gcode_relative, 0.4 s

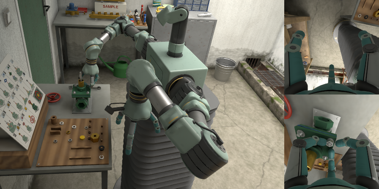R 344 -396 112, 10 7 -99, -90 43 -6, 24, tips 0 -23 134, 16 10 133, -17 9 132. L 277 299 366, 0 0 -100, 50 -87 0, 142, tips 0 82 147, 71 -41 147, -71 -41 147. Base. Camera 488 889 967, -29 -77 -57, -95 29 9

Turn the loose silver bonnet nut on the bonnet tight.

T1 G91 G1 X2.3 Y-2.5 Z-1.2 A-0.1 B-0.1 C0.0 S22.3
T1 M100 (thumb) 0.0 0.9 -0.4
T1 M100 (index) 2.8 -1.1 -0.1
T2 G91 G1 X0.8 Y-0.9 Z0.0
M100 (base) -0.3 0.4 -0.1
